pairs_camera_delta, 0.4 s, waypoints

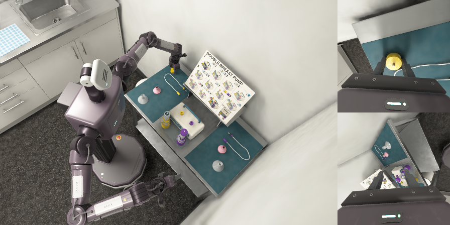R 26 335 1185, 51 -3 86, -82 29 49, 59. L 39 -352 1886, -7 44 90, 39 84 -38, 44. Base. Camera 1553, 7 -44 -90

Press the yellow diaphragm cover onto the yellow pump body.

R: position x=+0 y=+0 z=+0 | L: position x=-10 y=+75 z=-140 rotation rx=-0.5 ry=+3.0 rz=+5.6 grip=-10 | base forward=+0 left=+0 turn_left=+0.0
